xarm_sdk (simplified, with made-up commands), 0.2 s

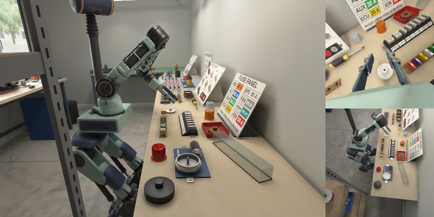R 365 236 892, 75 -23 -63, -30 -95 -1, 46. Camera 436 -971 1239, -11 94 -32, 99 11 -3
arm.set_servo_cartesian([365.2, 235.7, 892.3, -179.3, -51.3, -18.0])
arm.set_gripper_position(280)

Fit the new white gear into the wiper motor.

arm.set_servo_cartesian([329.8, 246.0, 883.3, -179.4, -50.5, -18.8])
